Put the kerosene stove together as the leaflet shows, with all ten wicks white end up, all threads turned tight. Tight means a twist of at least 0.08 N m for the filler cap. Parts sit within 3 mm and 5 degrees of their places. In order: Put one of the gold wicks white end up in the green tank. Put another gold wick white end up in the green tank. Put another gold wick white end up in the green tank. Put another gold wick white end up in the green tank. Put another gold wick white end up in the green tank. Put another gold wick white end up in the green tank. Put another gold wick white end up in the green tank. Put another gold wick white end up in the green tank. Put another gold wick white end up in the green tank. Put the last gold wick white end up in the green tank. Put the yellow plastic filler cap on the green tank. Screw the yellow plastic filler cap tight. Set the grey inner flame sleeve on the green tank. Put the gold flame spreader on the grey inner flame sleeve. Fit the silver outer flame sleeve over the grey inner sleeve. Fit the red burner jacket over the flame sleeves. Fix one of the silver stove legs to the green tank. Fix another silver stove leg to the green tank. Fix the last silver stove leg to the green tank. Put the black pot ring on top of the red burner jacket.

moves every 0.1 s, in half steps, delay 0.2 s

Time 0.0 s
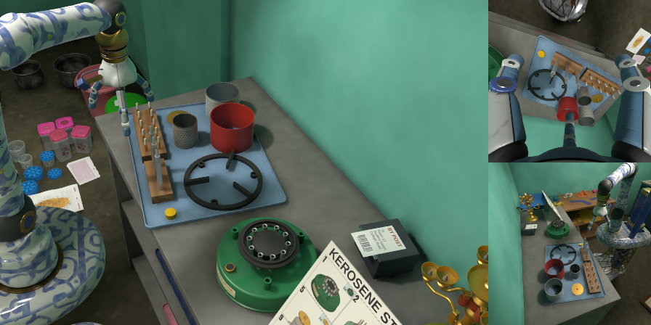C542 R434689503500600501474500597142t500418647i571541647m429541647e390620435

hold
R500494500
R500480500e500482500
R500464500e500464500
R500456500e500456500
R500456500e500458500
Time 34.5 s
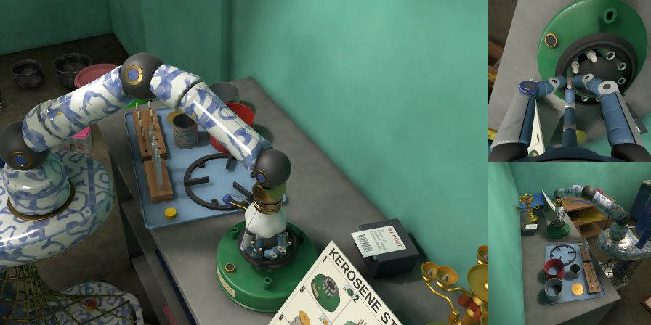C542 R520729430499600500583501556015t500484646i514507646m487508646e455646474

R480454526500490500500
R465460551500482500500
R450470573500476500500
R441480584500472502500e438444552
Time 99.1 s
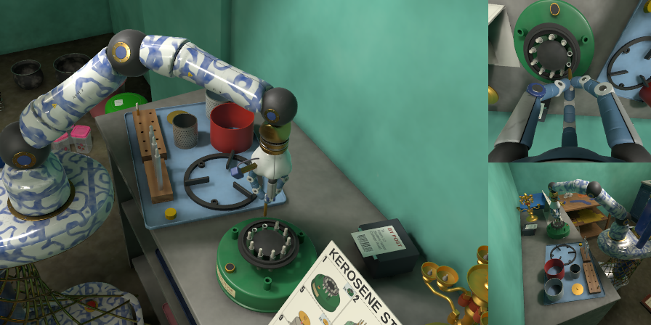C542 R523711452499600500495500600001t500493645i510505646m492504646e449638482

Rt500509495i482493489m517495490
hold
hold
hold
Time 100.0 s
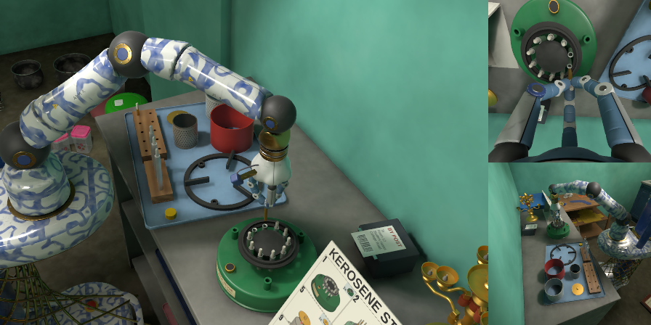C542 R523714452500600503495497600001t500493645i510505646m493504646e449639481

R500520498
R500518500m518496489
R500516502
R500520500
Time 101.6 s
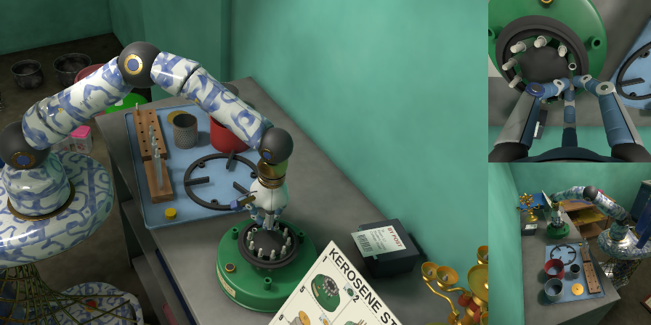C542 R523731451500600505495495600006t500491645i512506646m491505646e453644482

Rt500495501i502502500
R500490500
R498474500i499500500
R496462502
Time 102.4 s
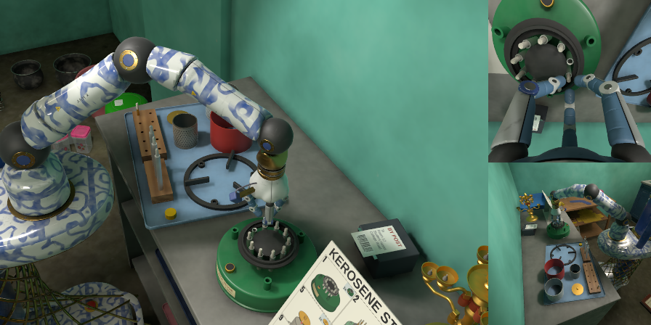C542 R522722454500600505495495600017t500484646i514509647m486508647e449639482

R443492578500498502500
R441502582498496502500
R439506584
R437506584
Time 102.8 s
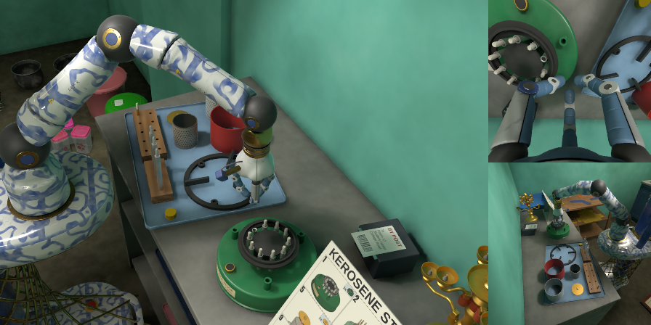C542 R511720467500600505494495600017t500483646i514509647m486508647e438630492

R439506584500498500500e443472533
R439506582e445476531
R439508584500498502500
R439508582500496502500
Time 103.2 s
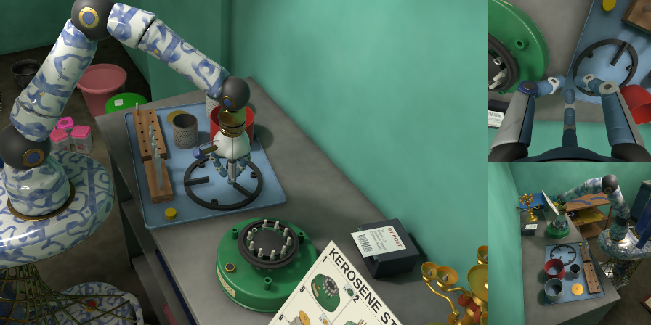C542 R498721485500600504492496600017t500483646i514509647m486508647e424623499

R439506582
R439506584498498500500
R439508584498498500500e454490520
R439508584500498502500e458494520
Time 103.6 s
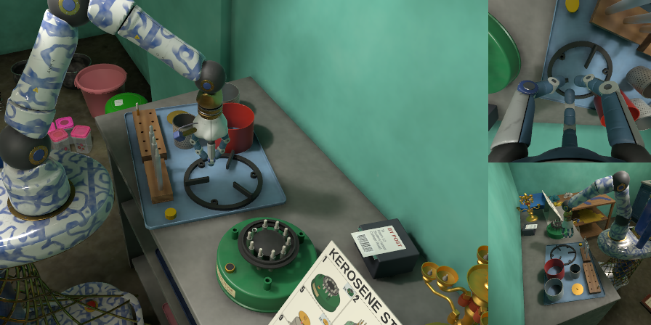C542 R484723504500600503490497599017t500483646i514509647m486508647e413619502

R439506584500498502500e461494516
R439506584500496502500e463496515
R439508582500496500500e463500517
R441508582500498500500
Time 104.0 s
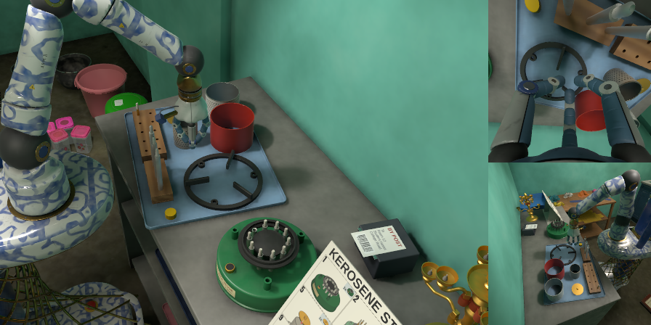C542 R471725522500600502488498599017t500483646i514509647m486508647e404617506

R439506582500498500500
R439506584
R439508584500496502500
R439508584e471514531
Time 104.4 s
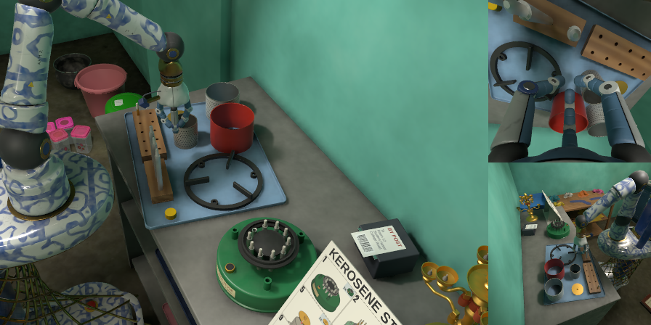C542 R457726540500600501486499599017t500483646i514509647m486508647e396618510

R439508584500498500500e467516533
R439506582500498500500e469516533
R439506582
R441508584500498500500
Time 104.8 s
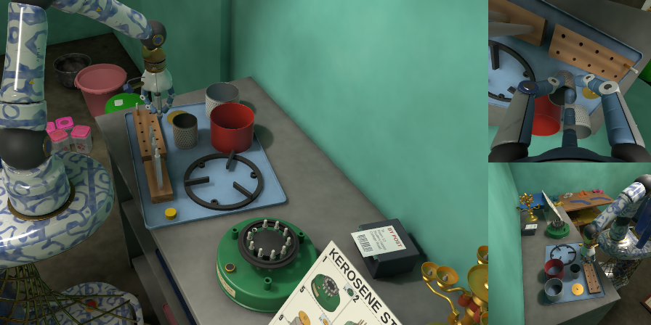C542 R444728559500600501485499599017t500483646i514509647m486508647e389622517

R439510584500496500500
R443514578
R452518567
R464522549500498500500e483528530
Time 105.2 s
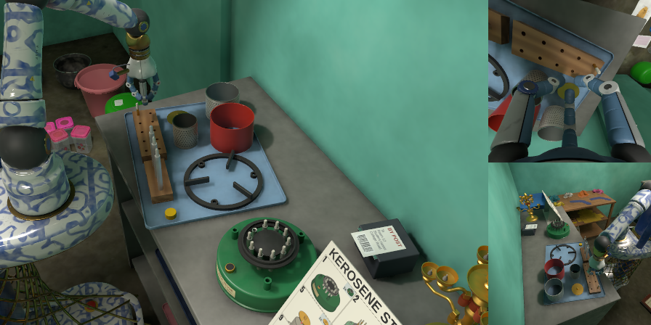C542 R430730577500600500483500598017t500483646i514509647m486508647e384627525

R482522526e488520521
R493518509e497510510
R500510500e502502502
Re502500500
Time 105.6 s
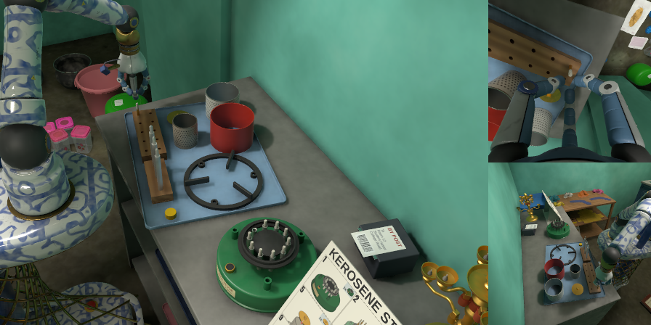C542 R424735586500600499482501598017t500483646i514509647m486508647e382632530

hold
hold
R502510500
R502524500502500500500
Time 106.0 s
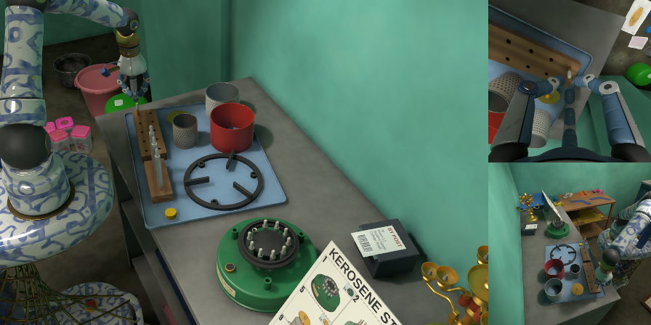C542 R424736586500600500482500598017t500483646i514509647m486508647e382632530

R502534500
R502536500t500502500i498499500m502499500
R502532500t500504500i496497500m504497500
R500524500m504497500
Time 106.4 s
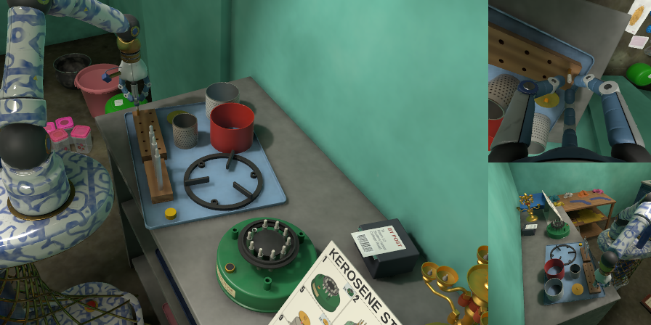C542 R424742586500600500482500598016t500484646i514508647m486508647e383634532

R498512498t500504501i496497500m505497500
Rt500504501i496498500m505498500
Rt500505500i495498500m505498500
R500496500t500501499i498499499m502499499
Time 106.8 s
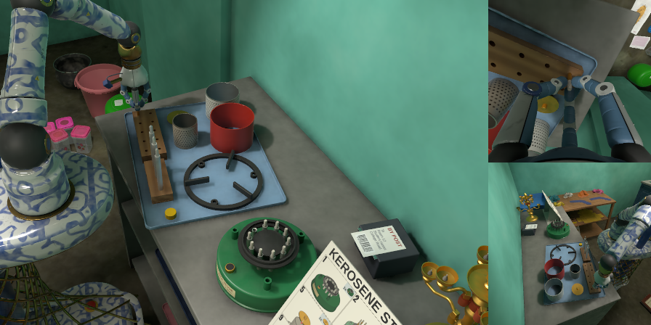C542 R424746586500600501482499598006t500489647i510505647m491505647e383635533

R502478500t500505497i493496495m507495495
R502456498t500510494i487492491m513492491e493484485
R507444489500504500500t500513493i484491489m516490489e492476477
R518444474500508500500e499470470
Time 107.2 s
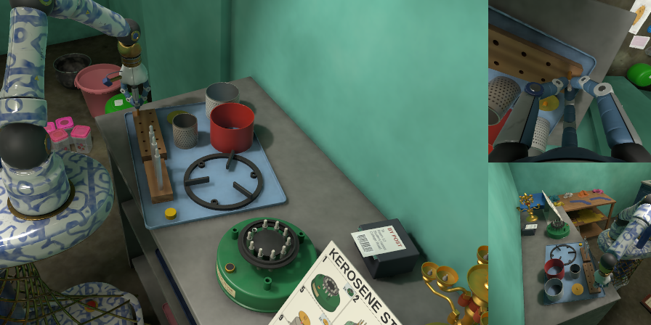C542 R424741585500600501482499598003t500490646i508504646m492504646e383633531

R537452444500516500500e508464461
R557458416500524500500m515491490e516460454
R567468399498528500500e522464454
R571476393498530500500e524468456
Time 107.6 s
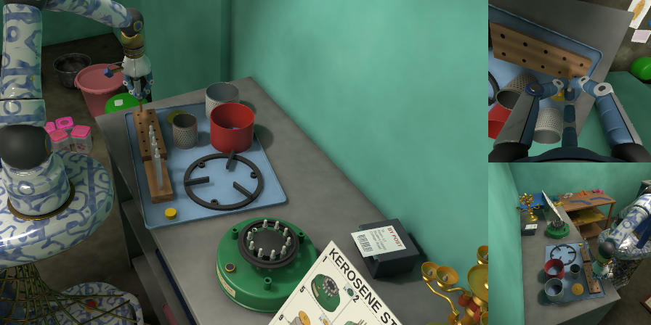C542 R432730574500600501494499600002t500490646i508504646m493504646e384625523

R571480393498532500500e526474459
R570480391498532500500e527478461
R572480391498532500500e527482465
R573478393498530500500e529486471
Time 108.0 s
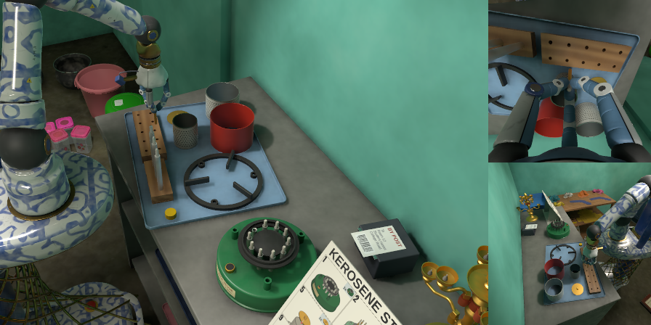C542 R448725551500600501517499599002t500490646i508504646m493504646e390619513

R573480393498530500500e530490475
R571480393498532500500e532494479
R571480393498532500500e535498483
R571480393498530498500e537502489
